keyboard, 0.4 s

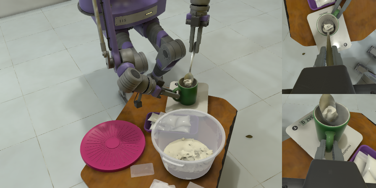R 78 795 949, 70 62 35, 45 0 -89, 14. L 162 648 1044, -11 96 -25, -91 0 41, 13. Camera 1172, -5 64 77, 100 7 0

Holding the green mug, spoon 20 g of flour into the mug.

R> x3 L> a13 r12 s27 i13 l6 x9
